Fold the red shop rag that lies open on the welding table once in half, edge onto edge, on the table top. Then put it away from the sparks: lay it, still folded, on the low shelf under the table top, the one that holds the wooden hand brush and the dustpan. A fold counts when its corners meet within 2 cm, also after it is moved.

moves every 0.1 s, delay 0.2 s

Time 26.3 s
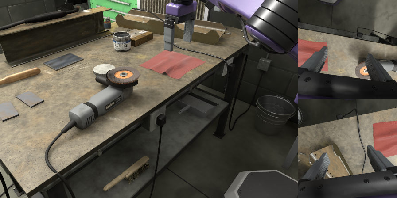C535 R589566531500600500433500425094e664508493 L527570429500600500433500425094e561527353

hold
R496502499500495501500 L499501505500505500500
R490505497500486503495 L497503513500513500495
R481509495500475505500 L495506525500524500500
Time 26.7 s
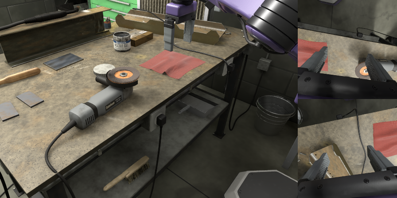C535 R589566531500600500434500425094e664508493 L526570429500600500433500426094e561527353

R474512493500464507497 L493509535500533500497
R468515491500457508500 L492511543500540500500
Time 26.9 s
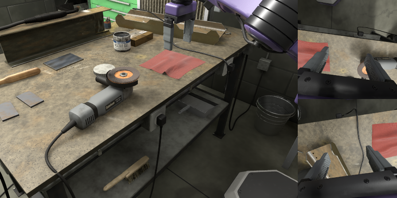C535 R586568530497600500447498415086e663509494 L525571433500600500422499437086e560527356

R466516490501453509497 L491512546501544500497e486510542
R465516489501452510500 L491512547501546500500e486513544
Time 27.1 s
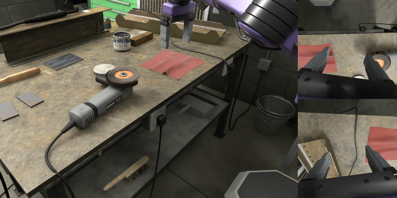C535 R580570529493600499469496405083e662511496 L524573440500600499410499456083e558528362

R464516488501451511496 L490512547501546500496e488516546
R464516488500451511500 L490512548501546500500e491516548
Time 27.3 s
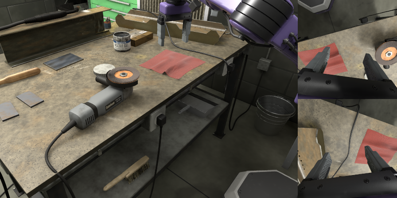C535 R575573527488599496495496400079e660513499 L522575447500600500402500479079e556529369

R465516488500451510500 L490513548501546500500e494517549
R466516489500451510500 L491513548501546500500e497518550
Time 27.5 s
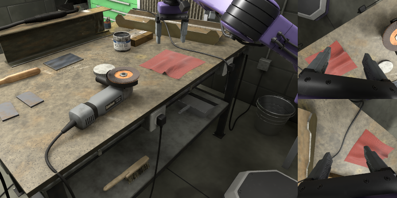C535 R569575525484598493523496403079e658517501 L521576455500600500400500505079e554532377

R467516488500452510496 L491512547501545500496e500519550
R471514489501458509500 L492511541501540501500e502518546
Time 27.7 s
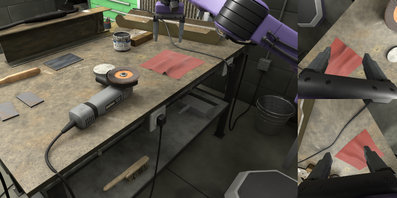C535 R564578523482598488548498412075e655522504 L519578462501600500404501529075e553534385

R476511491501466508500 L494509533501533501500
R484508494500477505500 L496506523501523501500
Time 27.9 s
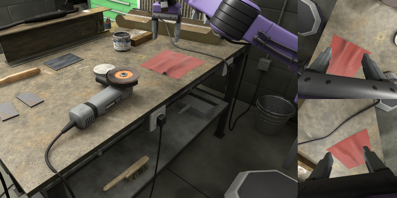C535 R559580521481597484567501426075e651528505 L518580469501600500413501550075e553537393

R491504496500487503500
hold
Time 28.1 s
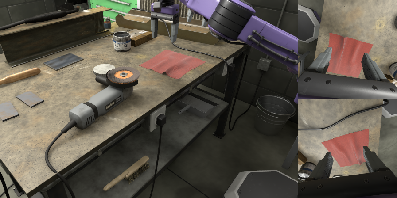C535 R557581521480596482575503433075e648532505 L517581472500600500419500559075e554539398

R499500499 L500500501500502500500
hold
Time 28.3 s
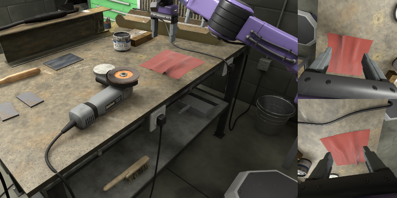C535 R556582520480596481578503437075e646534505 L517581473500600500422500562075e554540399

hold
hold
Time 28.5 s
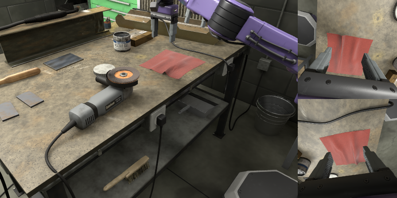C535 R556582520480596481578503437075e646534505 L517581473500600500422500563075e554540399

hold
Re502506508
Re503510512
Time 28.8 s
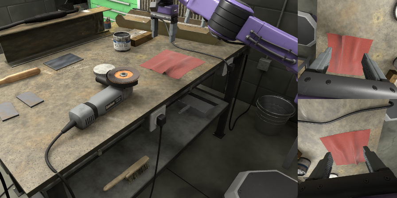C535 R556582520480596481578503437075e646534505 L517581473500600500422500563075e554540399

Re503513515
Re503514514
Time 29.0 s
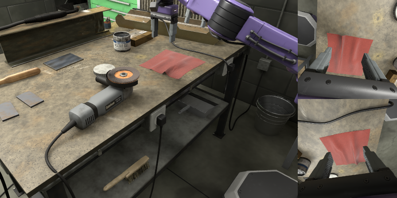C535 R556582520480596481578503437075e647535506 L517581473500600500422500563075e554540399

Re502515513
Re501516511 L500500500
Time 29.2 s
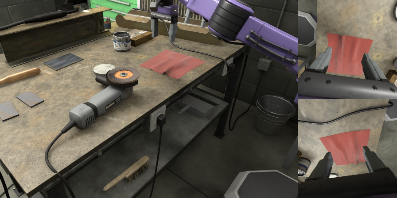C535 R556582520480596480578503437075e647537509 L517581473500600500422500563075e554540399

Re500517510
Re499518509
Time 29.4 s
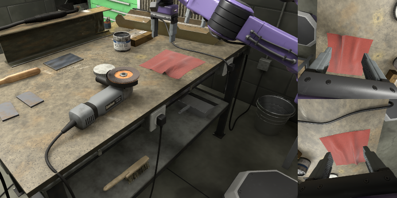C535 R556582520480596481578503437075e648540511 L517581473500600500422500563075e554540399

hold
Re499511504
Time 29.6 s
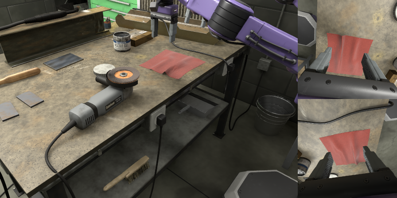C535 R556582520480596481578503437075e648542512 L517581473500600500422500563075e554540399

hold
hold
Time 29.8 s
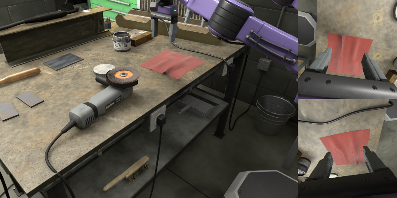C535 R556582520480596481578504437075e647544513 L517581473500600500422500563075e554540399

hold
hold
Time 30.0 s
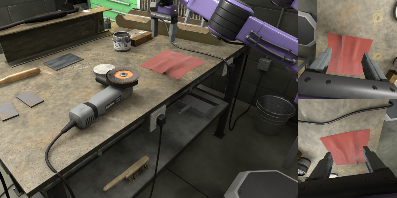C535 R556582520480596481578504437075e647545513 L517581473500600500422500563075e554540400

hold
R497510498499500500495 L500510500500500500495
R493521496498501501487 L499522501500499500487
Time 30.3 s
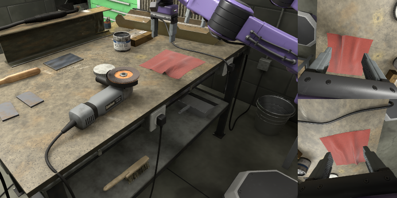C535 R556582520480596481578504437075e647545513 L517581473500600500422500563075e554540400

R488536493496502502500 L498537501
R484546492495503502491 L497548502500499500491
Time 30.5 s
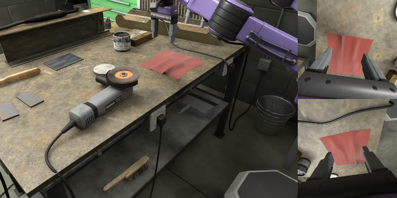C535 R555585519479596480577503437062e647546513 L517585474500600500422500562062e554541399

R481552491494504502500 L498555502500499500500e491523495
R481554490494504503497 L498558502500499500497e491527497
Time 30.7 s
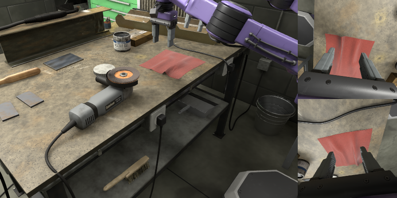C535 R552593518478595477576502436053e646549513 L516593474500600500421500562053e553543399

R484552491495503502500 L499555502
R488548494497503502500 L499550501
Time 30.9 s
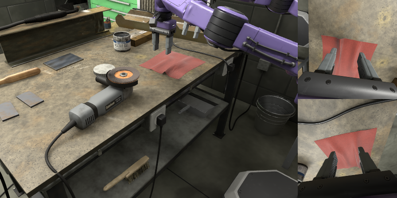C535 R550599517477594475575501434050e644554512 L516600474500600500421500562050e551548398

R493540496 L500541501
R497531498499501501500 L500532500
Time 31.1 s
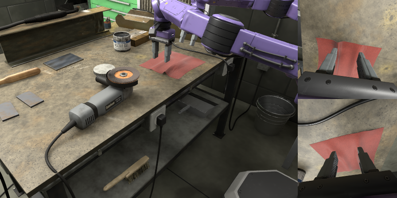C535 R547607516476593473574500433050e643558512 L516608474500600500421500561050e551551398

R499520499 L500520500
hold
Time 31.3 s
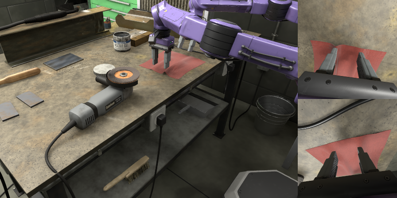C535 R546613515475593473574500432050e642560511 L516614475500600500421500561050e550554398

hold
hold
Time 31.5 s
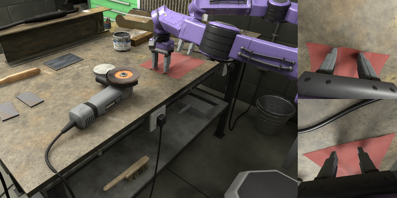C535 R546615515475593472574500432050e642562511 L516617475500600500421500561050e550554398

hold
hold
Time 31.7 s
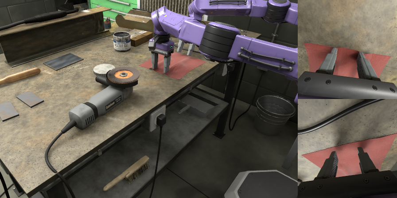C535 R546616515475593472574500432050e642562511 L516617475500600500421500561050e550555398

R500500501
R500501501 L500501501
R500503500 L501503501
R500505500 L501505501
R500506500 L500506500
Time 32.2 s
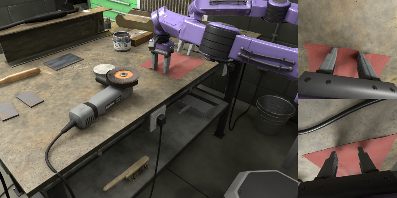C535 R546616515475593472574500432050e642562511 L516617475500600500421500561050e550555398

R500507500 L500507500
R500507500 L500507499
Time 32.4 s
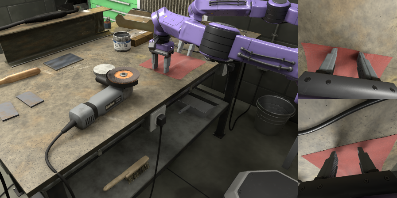C535 R546617515475593472574500432050e642562511 L516618475500600500421500561050e550555399

R500507500 L500507500
R500500500 L500500500
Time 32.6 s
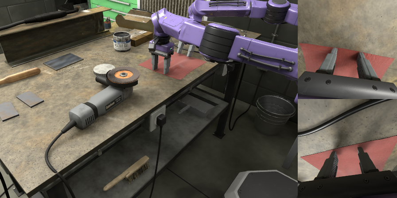C535 R546618515475593472574500432050e642563511 L516619475500600500421500561050e550555399

hold
hold
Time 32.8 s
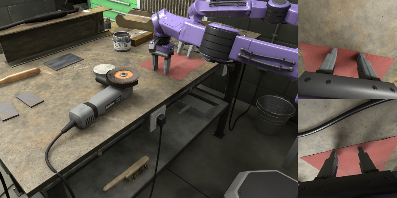C535 R546618515474593472574500432050e642563511 L516619475500600500421500561050e550556399

L500500500
hold
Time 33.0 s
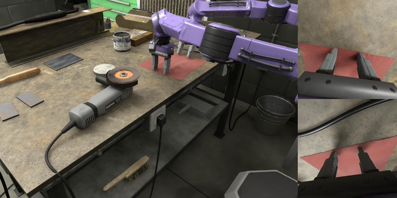C535 R546618515475593472574500432050e642563511 L516619475500600500421500561050e550555399

hold
R500501500 L500501500
R500502500 L500502500
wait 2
R500503500 L500503500
R501504501500500500490 L501504501500500500490
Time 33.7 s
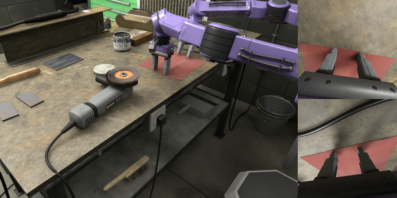C535 R546618515475593472574500432050e642563511 L516619475500600500421500561050e550555399

R500504500 L500504500
R500504500500500500490 L500504500500500500490
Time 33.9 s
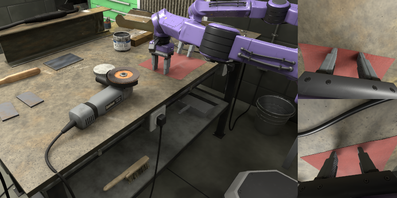C535 R546618515474593472574500432050e642563511 L516619475500600500421500561040e550555399

R499504500500500500490 L499504499500500500490
R499504499500500499490 L498504499500500500490
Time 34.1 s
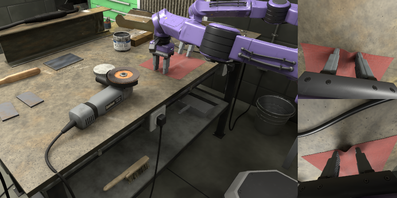C535 R547618515474593472574500432040e642563511 L516619475500600500421500561030e550555399

R498504499500500499490 L498504498500500500490
R498504499500500499490 L498504498499500500490
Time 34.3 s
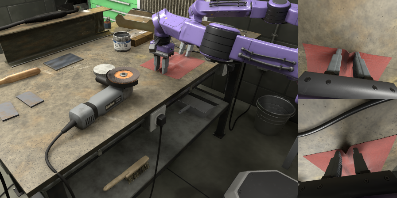C535 R547618515474593472574500432020e642563511 L516619475500600501421499561020e550555398

R498504499500500500490 L497504498499500500490
R497504498500500500490 L497504498499500500495
